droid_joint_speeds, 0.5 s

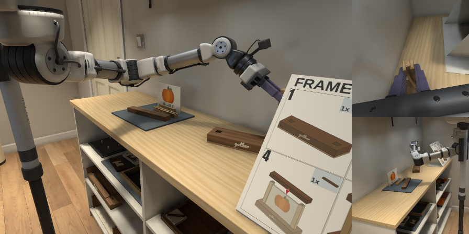R joints -56 78 76 103 95 52 6, 858 -82 180, 53 -61 -59, -75 -66 0, 19. Torso joints 667. Base. Camera 395 -586 327, 27 91 -32, 96 -28 0

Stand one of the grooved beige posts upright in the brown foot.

[-0.01, -0.03, 0.03, 0.00, 0.02, -0.02, 0.02, 1.00, 0.000, 0.000, 0.000, 0.000]
